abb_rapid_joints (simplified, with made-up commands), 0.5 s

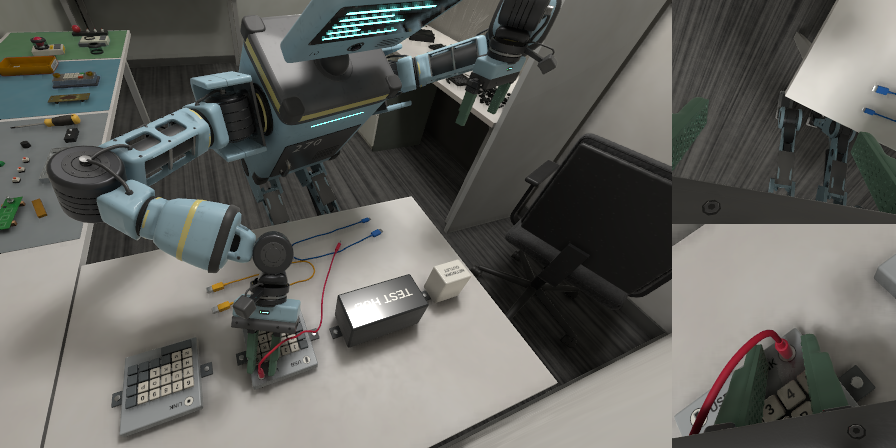R joints 139 65 -119 117 -136 78 -77, 566 -425 41, 54 -44 -72, -65 -76 -1, 27. L joints 157 45 -83 104 122 -111 67, 429 216 312, 0 0 -100, 0 -100 0, 110. Torso joints 296. Base. Camera 776 -466 628, -53 44 -73, 58 81 8
T_ROB_R: MoveAbsJ [139.4,64.9,-119.4,117.1,-136.5,78.2,-77.1], v10, fine, tool0;
T_ROB_R: g_MoveTo 27.1;
T_ROB_L: MoveAbsJ [156.8,44.6,-83.3,104.3,121.8,-111.4,67.3], v10, fine, tool0;
T_ROB_L: g_MoveTo 110.0;
Set_torso [295.6];
Set_base [0.0,0.0,0.0];

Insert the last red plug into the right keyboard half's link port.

T_ROB_R: MoveAbsJ [140.2,65.3,-119.0,118.9,-135.8,79.8,-76.8], v20, fine, tool0;
T_ROB_R: g_MoveTo 27.3;
